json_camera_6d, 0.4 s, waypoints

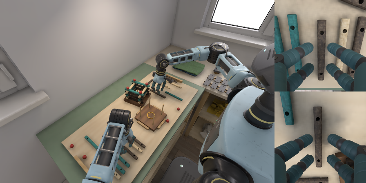R 144 -14 912, 1 73 68, -64 53 -56, 21, tips 19 -18 131, 19 19 131, -19 19 131, -19 -19 131. L -60 259 634, 1 73 69, 64 -53 56, 20, tips 19 18 131, 19 -18 131, -19 -18 131, -19 18 131. Base. Camera 681, -1 -73 -69
{"right": {"position": [0.144, -0.014, 0.912], "rotation": [0.770, 0.433, -0.469, -0.638, 0.531, -0.558], "gripper": 0.021, "thumb": [0.019, -0.018, 0.131], "index": [0.019, 0.019, 0.131], "middle": [-0.019, 0.019, 0.131], "ring": [-0.019, -0.019, 0.131]}, "left": {"position": [-0.060, 0.259, 0.634], "rotation": [-0.770, -0.433, 0.468, 0.638, -0.531, 0.559], "gripper": 0.020, "thumb": [0.019, 0.018, 0.131], "index": [0.019, -0.018, 0.131], "middle": [-0.019, -0.018, 0.131], "ring": [-0.019, 0.018, 0.131]}, "base": [0.000, 0.000, 0.000]}

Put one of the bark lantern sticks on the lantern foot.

{"right": {"position": [0.144, -0.014, 0.912], "rotation": [0.773, 0.430, -0.467, -0.635, 0.533, -0.560], "gripper": 0.021, "thumb": [0.019, -0.018, 0.131], "index": [0.019, 0.019, 0.130], "middle": [-0.019, 0.019, 0.130], "ring": [-0.019, -0.019, 0.130]}, "left": {"position": [-0.050, 0.284, 0.652], "rotation": [-0.770, -0.433, 0.468, 0.638, -0.531, 0.558], "gripper": 0.020, "thumb": [0.019, 0.018, 0.131], "index": [0.019, -0.018, 0.131], "middle": [-0.019, -0.018, 0.131], "ring": [-0.019, 0.018, 0.131]}, "base": [0.000, 0.000, 0.000]}
